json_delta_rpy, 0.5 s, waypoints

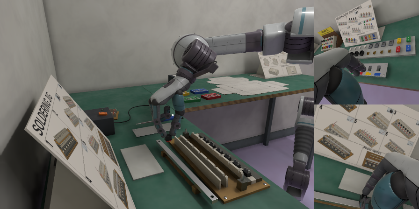R 721 -512 889, 13 11 -98, 69 -72 1, 0, tips 21 43 152, 25 72 154, 9 55 79. L 718 -22 1033, 0 0 -100, -100 0 0, 119, tips 22 14 152, 30 -130 154, 6 -130 154. Camera 1232 -228 1174, -80 -50 -32, -52 85 -3

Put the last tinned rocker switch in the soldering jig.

{"right": {"position": {"x": -52.2, "y": 19.3, "z": 0.4}, "rotation": {"roll": 0.3, "pitch": -0.7, "yaw": 36.1}, "thumb": {"thumb_x": 2.2, "thumb_y": 15.8, "thumb_z": -5.3}, "index": {"index_x": 2.3, "index_y": -15.8, "index_z": -5.9}, "middle": {"middle_x": 0.0, "middle_y": 0.0, "middle_z": -0.2}}, "left": {"position": {"x": -0.1, "y": 0.0, "z": 0.0}, "rotation": {"roll": 0.1, "pitch": 0.0, "yaw": 0.0}}}
